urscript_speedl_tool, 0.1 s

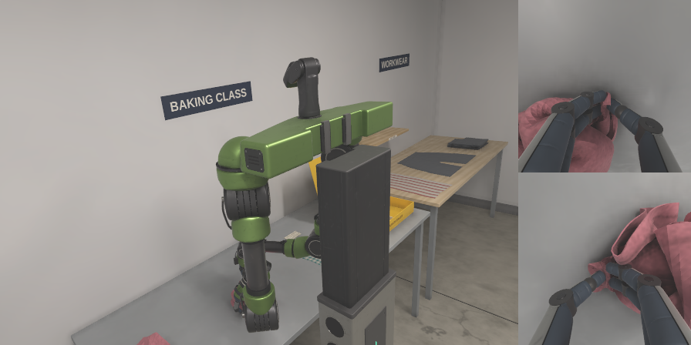R -171 1016 1411, -1 100 -1, 46 0 -89, 1, tips 0 -7 146, 12 10 148, -12 13 146. L -167 1019 1196, -10 98 19, -89 0 -46, 0, tips 0 10 147, 12 -6 147, -12 -7 148. Base. Camera 1040, -3 32 95, 99 10 0

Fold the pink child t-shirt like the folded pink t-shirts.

speedl(in_tool([0.000, 0.000, 0.000, 0.00, 0.00, 0.00]), a=5) # right
rq_move(254) # right
set_thumb([0.000, 0.000, 0.000]) # right
set_index([0.000, 0.000, 0.000]) # right
set_middle([0.000, 0.000, 0.000]) # right
speedl(in_tool([0.000, 0.000, 0.000, 0.00, 0.00, 0.00]), a=5) # left
rq_move(255) # left
set_thumb([0.000, -0.104, -0.077]) # left
set_index([0.000, 0.093, -0.050]) # left
set_middle([0.000, 0.086, -0.052]) # left
set_base([0.000, 0.000, 0.00])
